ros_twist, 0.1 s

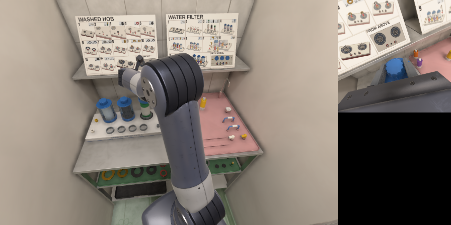R 686 -39 353, 75 -46 -47, -52 -85 0, 47. Base. Camera 15 119 738, 64 -30 -70, -43 -90 0

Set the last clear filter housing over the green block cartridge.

twist: {linear: {x: 0.028, y: 0.024, z: -0.059}, angular: {x: -0.04, y: -0.01, z: -0.01}}
gripper: {position: 0.036}
cmd_vel: {linear: {x: 0.000, y: 0.000}, angular: {z: 0.00}}
